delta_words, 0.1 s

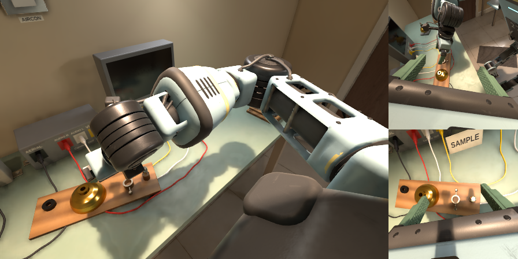R -165 326 271, -38 81 45, 77 0 64, 110. L -284 137 66, 71 51 49, 29 42 -86, 110. Base. Camera 1220, 0 64 77, 100 0 0

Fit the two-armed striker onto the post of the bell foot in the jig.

R right 0 tipaway 0 L right 0
